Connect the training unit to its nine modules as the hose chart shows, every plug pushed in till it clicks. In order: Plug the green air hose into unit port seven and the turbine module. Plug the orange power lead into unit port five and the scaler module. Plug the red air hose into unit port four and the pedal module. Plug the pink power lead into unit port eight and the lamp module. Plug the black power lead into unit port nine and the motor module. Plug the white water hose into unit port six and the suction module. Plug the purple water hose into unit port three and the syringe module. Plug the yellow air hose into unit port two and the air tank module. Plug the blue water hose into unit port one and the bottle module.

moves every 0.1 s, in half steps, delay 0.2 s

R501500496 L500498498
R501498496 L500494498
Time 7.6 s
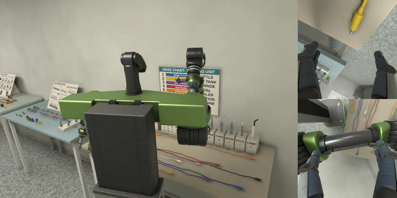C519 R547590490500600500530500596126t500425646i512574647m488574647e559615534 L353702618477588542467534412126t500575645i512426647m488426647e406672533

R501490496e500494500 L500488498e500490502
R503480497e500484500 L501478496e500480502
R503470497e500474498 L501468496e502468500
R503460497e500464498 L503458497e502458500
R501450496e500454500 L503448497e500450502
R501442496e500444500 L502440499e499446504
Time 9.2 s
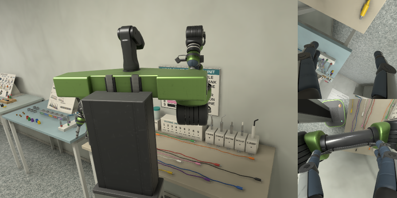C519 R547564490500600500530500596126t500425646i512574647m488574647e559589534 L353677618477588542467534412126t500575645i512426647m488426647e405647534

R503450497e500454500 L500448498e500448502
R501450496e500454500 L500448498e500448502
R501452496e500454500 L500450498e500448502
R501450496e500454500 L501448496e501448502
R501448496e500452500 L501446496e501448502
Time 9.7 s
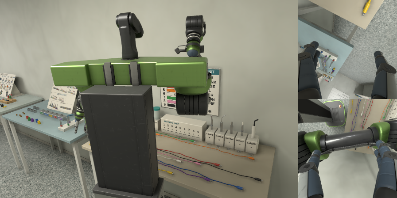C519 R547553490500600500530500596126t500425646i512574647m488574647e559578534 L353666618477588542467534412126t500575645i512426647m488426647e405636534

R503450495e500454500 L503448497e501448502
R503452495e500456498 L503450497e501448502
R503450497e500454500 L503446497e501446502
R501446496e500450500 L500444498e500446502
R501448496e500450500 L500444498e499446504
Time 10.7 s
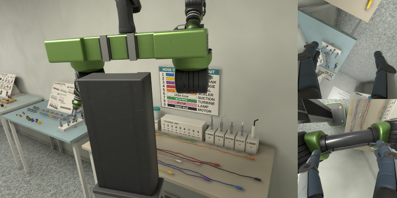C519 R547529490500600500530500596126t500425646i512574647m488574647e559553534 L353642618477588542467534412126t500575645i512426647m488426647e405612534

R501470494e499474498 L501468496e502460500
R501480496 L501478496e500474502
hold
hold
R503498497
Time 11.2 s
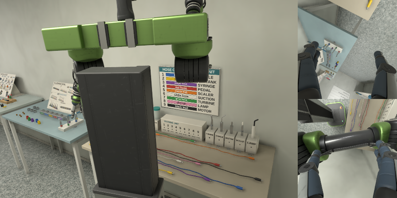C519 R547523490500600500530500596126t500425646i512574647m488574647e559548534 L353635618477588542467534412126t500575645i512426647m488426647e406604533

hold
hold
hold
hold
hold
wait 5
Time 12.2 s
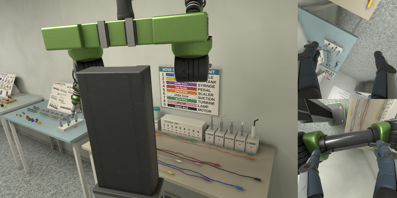C519 R547522490500600500530500596126t500425646i512574647m488574647e559547534 L353635618477588542467534412126t500575645i512426647m488426647e406604533

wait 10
Rt500502500i500498500m500498500 L508508492500504500500t500497500i500503500m500503500
Rt500511500i500489500m500489500 L517520488498506500500t500489500i500511500m500511500
Rt500512500i500488500m500488500 L534540479494512499500t500488500i500512500m500512500
Rt500511499i500489499m500489499 L550552473490518500500t500489500i500511500m500511500
Rt500510499i500490499m500490499 L566566467488526499500t500489500i500511500m500511500
Rt500511500i500489500m500489500 L580572466488530499500t500489500i500511500m500511500
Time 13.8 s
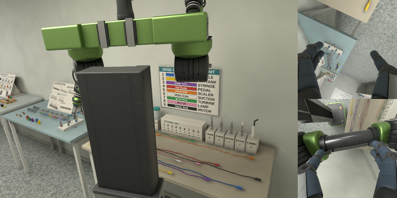C519 R547522490500600500530500596109t500436646i512562647m488562647e559547534 L357640616480589541462532413109t500564646i512437647m488437647e407606531

Rt500512500i500488500m500488500 L589574464488532497500t500489500i500511500m500511500
Rt500512498i500488497m500488497 L595570464488534497500t500489500i500511499m500511499
Rt500512494i500488493m500488493 L598566462488534499500t500489495i500511494m500511494
Rt500513487i500487486m500487486 L600564463488534499500t500489490i500512489m500512489
Rt500513486i500487487m500487487 L604560464488536499500t500487485i500513486m500513486
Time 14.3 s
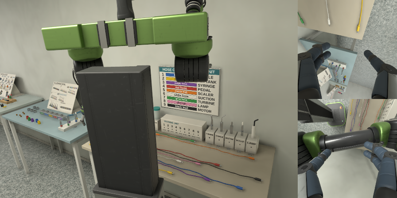C519 R547522490500600500530500596069t500456643i512542643m488542643e559547534 L378658608491593536441524423072t500545645i512456645m488456645e418617520

Rt500511490i500489491m500489491 L604556462488536499500t500489488i500511489m500511489
Rt500511496i500490497m500490497 L605552460488538499500t500489493i500510494m500510494
Rt500510499i500489499m500489499 L606550456488538499500t500490497i500509498m500509498
Rt500506500i500495500m500495500 L606546454490538500500t500494500i500505500m500505500
Rt500506500i500495500m500495500 L605544450490538500500t500495500i500505500m500505500
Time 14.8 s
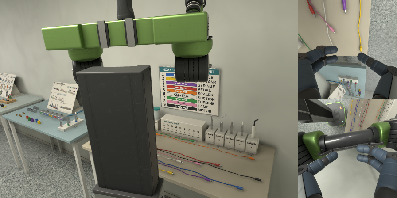C519 R547522490500600500530500596032t500474630i512524631m488524631e559547534 L401671599500596528422517440036t500527630i512474631m488474631e427622509

Rt500503498i500498499m500498499 L604542445490540500500t500495500i500505500m500505500
Rt500503500i500497500m500497500 L603540443488540499500t500497498i500502499m500502499
Rt500504498i500497499m500497499 L602538438489542502500t500497500i500503500m500503500
Rt500500501i500500501m500500501 L600536436489542502500t500497499i500503499m500503499
Ri500500501m500500501 L597534431489544502500t500499501i500501501m500501501
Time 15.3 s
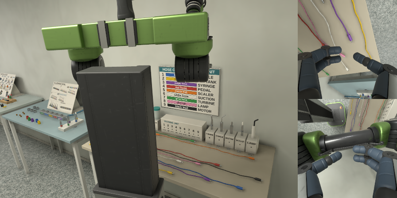C519 R547522490500600500530500596021t500481629i512519630m488519630e559547534 L424680587506598518407513466024t500521629i512480630m488480630e432626497

Rt500499501 L591532430489544502500
L586530426489544502500
L583528423489542502500
L577526422491542502500
L570524423491542502500
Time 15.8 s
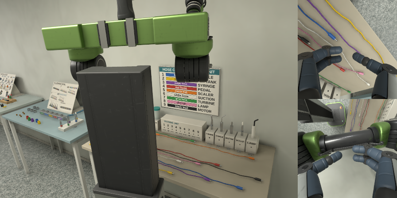C519 R547522490500600500530500596021t500480630i512519631m488519631e559547534 L443687573508599509401509494022t500520630i512481631m488481631e434628487

L561520428491540502500
L551516436491534502500
L537512449493526502500
L523508464496518501500
L511504480498510500500
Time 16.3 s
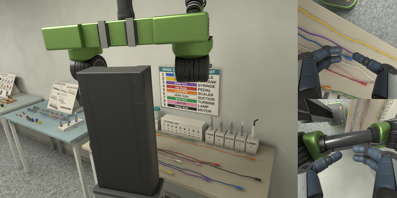C519 R547522490500600500530500596021t500480630i512519631m488519631e559547534 L458692556507600499403507525022t500520630i512481631m488481631e431629476

L504500491
hold
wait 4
R498498493 L499498496
hold
hold
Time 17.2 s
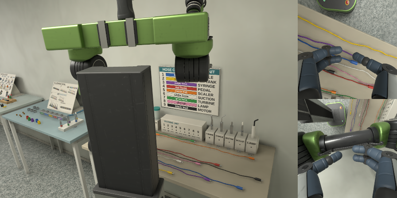C519 R547522490500600500530500596021t500480630i512519631m488519631e559547534 L460693554507600498405507529022t500520630i512481631m488481631e431629474

hold
hold
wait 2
R501500496498500501500
R501502496495498505500
R503504495490496506500
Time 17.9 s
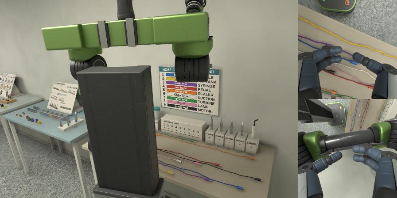C519 R547522489500600500530500596021t500480630i512519631m488519631e559547534 L460693554507600498405507529022t500520630i512481631m488481631e430629474

R503506495487496509500
R506506493483494510500
R506508493480494514500
R506508491475492519500
R508508492472492522500
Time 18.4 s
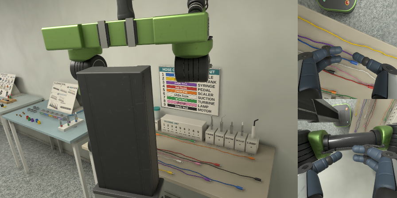C519 R548523488494599491526511596021t500480630i512519631m488519631e562551532 L460693554507600498405507529022t500520630i512481631m488481631e430629474

R511508490469492525500
R513506491468494529500
R513506491465494535500
R516504492463494540500
R518502492460496544500
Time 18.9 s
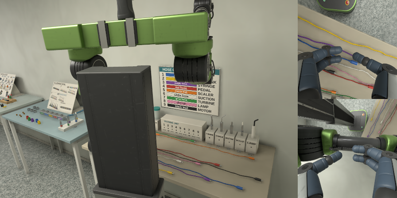C519 R550525487477592468516536592021t500480630i512519631m488519631e567564527 L460693554507600498405507529022t500520630i512481631m488481631e430629474

R522500493459498550500
R526500496458502554500
R531498499459504560500
R538496503458508564500
R545496509456512570500
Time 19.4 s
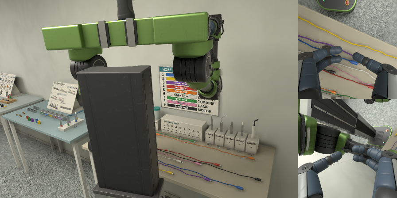C519 R555524485444559441492567574021t500480630i512519631m488519631e574587512 L460693554507600498405507529022t500520630i512481631m488481631e430629474

R554498513457516574500
R564504518456522578500
R575510521458526580500
R587520523457530584500
R599530524456536586500
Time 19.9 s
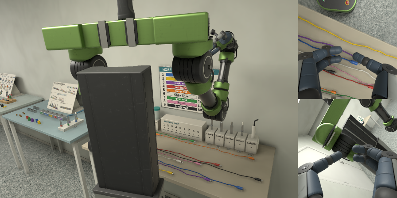C519 R566523488421504439462575555021t500480630i512519631m488519631e575603495 L460693554507600498405507529022t500520630i512481631m488481631e430629474

R610546523456540588500
R621564519455546590500
R627586513455550590500
R631610505453552589500
R631634493453554591500
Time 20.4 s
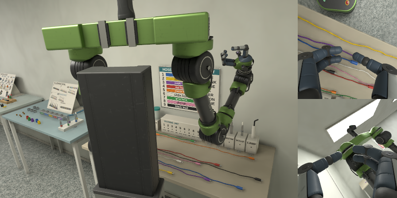C519 R590531494429435475432555549021t500480630i512519631m488519631e565620470 L460693554507600498405507529022t500520630i512481631m488481631e430629474

R627660480451554591500 L498500500
R621690468447556592500
R630746482428556600500
R640816518401550610500
R624886539381536615500
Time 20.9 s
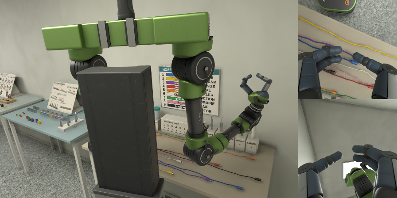C519 R621565493490404527428526565021t500480630i512519631m488519631e543628447 L460693554507600498405507529022t500520630i512481631m488481631e431629474

R580938528374522617500
R516956500377510614500
R470896495391496601500
R460780521413482579500
R475664552430474559500
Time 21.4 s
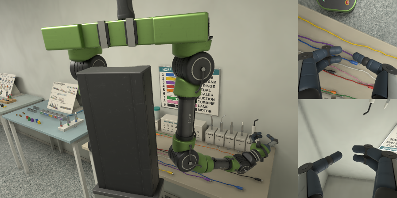C519 R642655498558483579423520561021t500480630i512519631m488519631e525628439 L460693554507600498405507529022t500520630i512481631m488481631e431629475

R490596566441470545500
R495568563445472540500
R492556548446476536500
R489548534445480532500
R487540519446482528500
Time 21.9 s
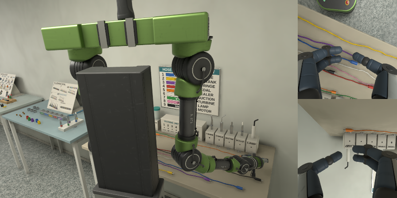C519 R637692511534550580407508535021t500480630i512519631m488519631e530628440 L460693554507600498405507529022t500520630i512481631m488481631e431629475

R487532509448486526500
R488524499451488525500
R487514493453492523500
R489506487454494520500
R488500483456496518500
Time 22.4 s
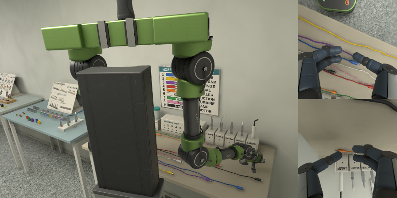C519 R634700513515580559403501523021t500480630i512519631m488519631e537629443 L460693554507600498405507529022t500520630i512481631m488481631e431629475

R489494479459498517500
R489488477461502515500
R489484477466502514500
R489482479469504511500
R490480481471504509500
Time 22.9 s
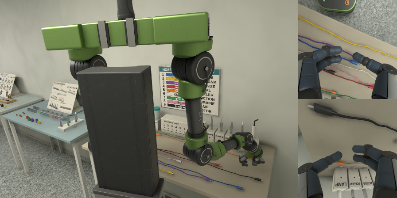C519 R631699507501596528403495523021t500480630i512519631m488519631e543628448 L460693554507600498405507529022t500520630i512481631m488481631e431629475

R490478483473504508500
R492478484477504509500
R491480485482504508500
R493482488484504506500
R493486488486504505500
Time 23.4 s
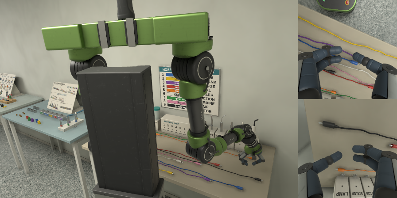C519 R629695503496599510404493527021t500480630i512519631m488519631e547628451 L460693554507600498405507529022t500520630i512481631m488481631e431629475

R494486492489502503500
R495490495
R497494497
hold
R499498498
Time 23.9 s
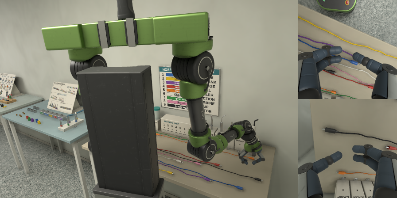C519 R628693502493600502405493529021t500480630i512519631m488519631e548627452 L460693554507600498405507529022t500520630i512481631m488481631e431629475

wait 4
R498498500
hold
hold
R498498500 B502501499
B508503495
B517507489
B527512482
R498500508498502500500 B537516476
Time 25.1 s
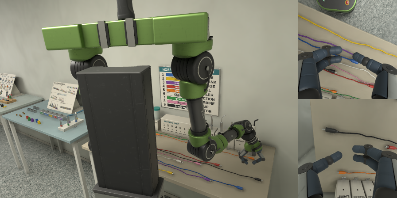C519 R629693502493600503405493530021t500480630i512519631m488519631e548627455 L461692557507600498405507531022t500520630i512481631m488481631e431629479

B545518471
B550520467
B553522465
B555522464
B555521464
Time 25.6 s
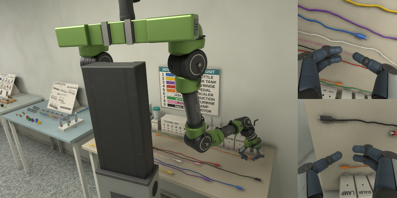C519 R633693512494600503409493541021t500480630i512519631m488519631e547627469 L471693582507600497409507540022t500520630i512481631m488481631e433629503

B552520466
B547519469
B541517473
B533514478
B524510484
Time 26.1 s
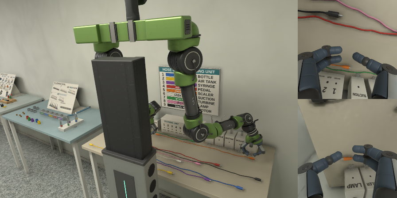C519 R640693522494600503415493553021t500480630i512519631m488519631e549627494 L489693615506600496415507552022t500520630i512481631m488481631e441629545

B513506491
hold
R498498493
hold
hold
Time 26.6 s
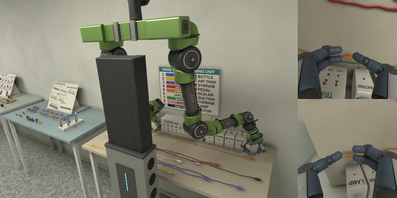C519 R641693524494600504417493555021t500480630i512519631m488519631e550628499 L494693621506600496417507555022t500520630i512481631m488481631e443629553

hold
hold
hold
hold
hold
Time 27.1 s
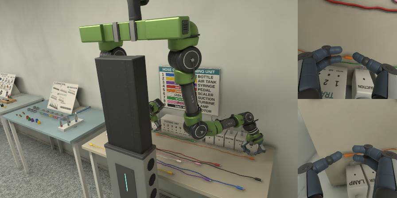C519 R641693524494600504417493555021t500480630i512519631m488519631e550627499 L494693621506600496417507555022t500520630i512481631m488481631e444629553

hold
hold
hold
R499506512501500502500 L509506506499500498500
R500514525503500505500 L519514513497500495500
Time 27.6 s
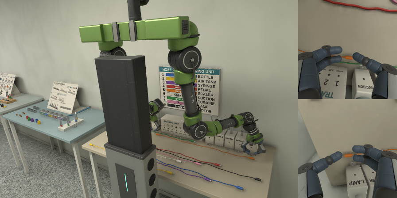C519 R641693524494600504417493555021t500480630i512519631m488519631e550627499 L494693621506600496417507555022t500520630i512481631m488481631e444629553

R500526543504500507500 L536526523496500493500
R502534558508500510500 L548536532494500490500
R503542571509500513500 L558544539493500488500
R504544575509500513500 L562546542491500485500
R501544570508500510500 L556544539491500485500
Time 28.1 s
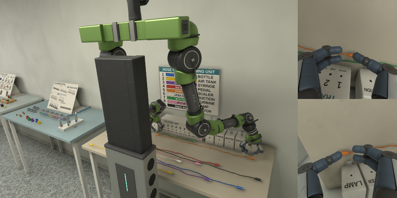C519 R642699534488599508418486555021t500480630i512519631m488519631e557626503 L502699626511599492417514554022t500520630i512481631m488481631e451628560

R500540560508500510500 L546540532493500488500
R499534539 L528536519
R498528518 L513530507
R494522499 L499524494500500498500
R487516485 L492516484
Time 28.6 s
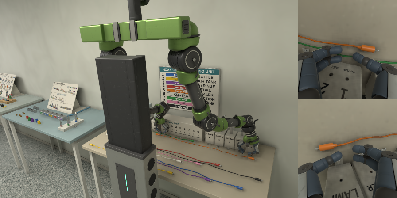C519 R642708546481597512419478554021t500480630i512519631m488519631e565623508 L512708632518598487418522553022t500520630i512481631m488481631e459626569

R479508470 L479510468
R469504457 L472504456
R463500450 L465500448
R461498449 L464498446
R461498447i500500499m500500499 L464500444
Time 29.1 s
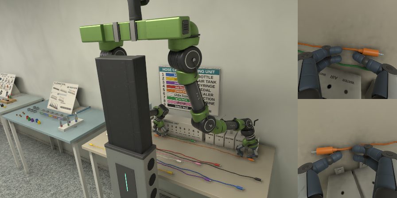C519 R639711541481597512419478554021t500480630i512519631m488519631e563624506 L509711627519597488419522553022t500520630i512481631m488481631e456627566

R463498450 L466500444
R463500450 L466500444
R463500448 L464500444
R461500447 L464500444
R463496448 L464498446
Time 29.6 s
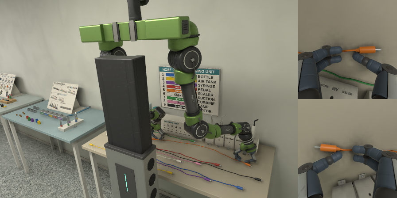C519 R630711529481597512419478554021t500480630i512519630m488519630e551627499 L502711615519597488419522553022t500520630i512481631m488481631e446629555

R466490455 L469490451
R472482462 L473482458
R481472475 L484474473
R491468487 L491470487
R497476497 L497478497
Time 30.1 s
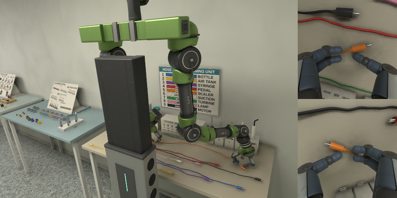C519 R623708519481597512419478554021t500480630i512519630m488519630e540629494 L495708603519597488419522553022t500520630i512481631m488481631e436628546

L498488500
hold
hold
hold
hold
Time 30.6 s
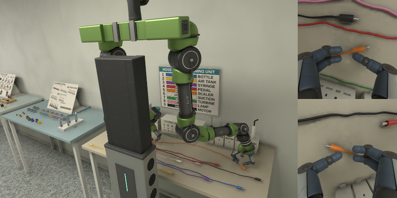C519 R623705519481597512419478554021t500480630i512519630m488519630e539629494 L494705603519597488419522553022t500520630i512481631m488481631e435628545

R492496506 L488498505
R484494515500498500500 L474496514
R472488530499498498500 L452496527501498502500
R460484544499496498500 L433494539501496502500
R449480556499496498500 L414492549503496503500
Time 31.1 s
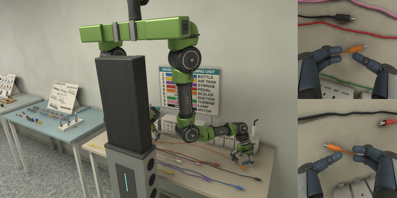C519 R621705520481598512418478553021t500480630i512519630m488519630e539629494 L492705605519597487418523553022t500520630i512481631m488481631e435628545

R443478564499496496500 L400492556503494503500
R440478570499496496500 L395490561503494505500
R439480572499494498500 L392490562503494505500
R441482572499494498500 L392490562505496505500
R442484570499494498500 L392490562505496505500
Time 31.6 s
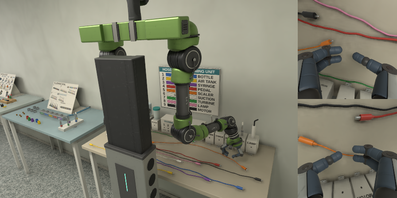C519 R609700535484598509416482551021t500480630i512519630m488519630e533628490 L470703618517598489416520550022t500520630i512481631m488481631e438627539

R440486570499494498500 L392490562504496507500
R440486570499496498500 L392490562502494507500
R440488570499496496500 L392490562502494507500
R439492572499496496500 L392488564503494505500
R439494572499494498500 L392488564502496507500
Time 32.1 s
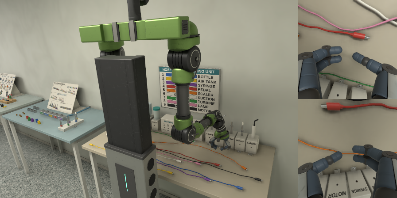C519 R596697551487599507413485548021t500480630i512519630m488519630e534628490 L446701632514599492413516547022t500520630i512481631m488481631e444628544

R439494572500494498500 L394488564502496507500
R440496570500494498500 L394488563504496507500
R440498568499494498500 L394488563505494505500
R442500570499496498500 L392488562503494505500
R440502570499496498500 L394488563503494505500
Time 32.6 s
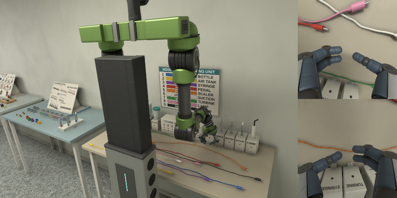C519 R584696566490599505411488545021t500480630i512519630m488519630e537629493 L425699645511599494411513545022t500520630i512481631m488481631e445629555

R442500568499494498500 L396488561502496507500
R445500565499494498500 L401490558502496507500
R451500558499496498500 L409492552503496505500
R455500551500496498500 L421492544503496505500
R466498539 L438494534
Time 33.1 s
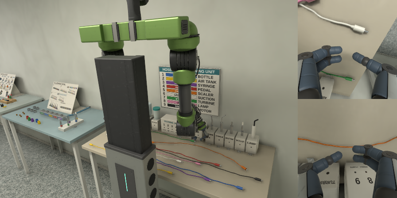C519 R570697583493600503409492541021t500480630i512519630m488519630e540628505 L400697661508600496409509541022t500520630i512481631m488481631e438626574

R477498527500498498500 L457494522501498502500
R488498514 L477496511501498502500
hold
hold
hold
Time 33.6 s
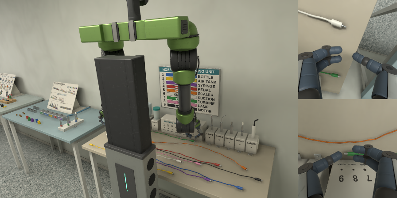C519 R565696589494600503409494540021t500480630i512519630m488519630e539627510 L390697666507600497408507540022t500520630i512481631m488481631e434624581

hold
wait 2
R503500497
L503498497
hold
hold
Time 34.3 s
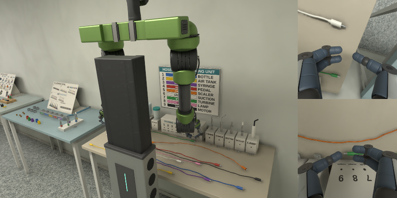C519 R565696589494600503409493540021t500480630i512519630m488519630e539627510 L390697666506600497408507540022t500520630i512481631m488481631e434624581

hold
hold
B501502495
B506508481
B511516463
B514521452
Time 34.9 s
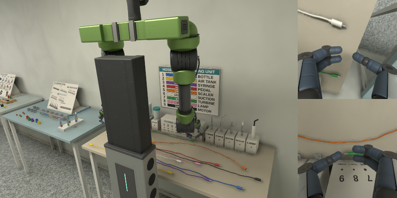C519 R566696589494600503409493541021t500480630i512519630m488519630e539627510 L392697667506600497409507541022t500520630i512481631m488481631e435624584

L499504506 B515522451
B512518460
B507510477
hold
hold
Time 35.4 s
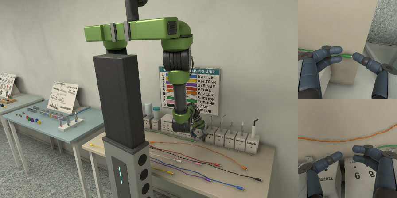C519 R573697587495600503416494554021t500480630i512519630m488519630e535627512 L413698691506600496416507554022t500520630i512481631m488481631e442624599

hold
hold
hold
hold
hold
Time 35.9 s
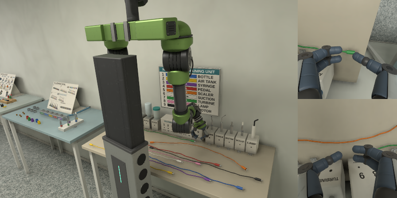C519 R574696584494600504417493555021t500480630i512519630m488519630e535627512 L416696690506600497417507555022t500520630i512481631m488481631e443624600

hold
hold
hold
hold
hold
